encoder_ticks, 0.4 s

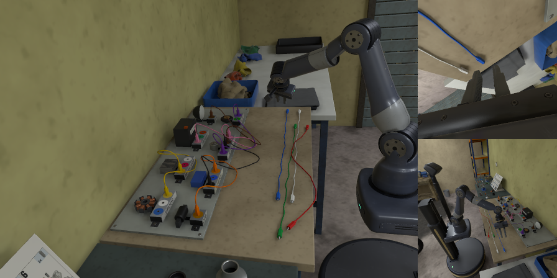R joints 30 32 81 -42 53 -80, 466 -375 92, 2 -63 -78, 94 -25 22, 21. Torso joints 392. Base. Camera 372 1089 684, 26 -85 -46, -96 -24 -11
2394,2408,2967,1573,2648,1142,21,392,0,0,2048

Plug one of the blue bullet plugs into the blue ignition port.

2390,2431,3045,1382,2591,1156,21,392,0,0,2048
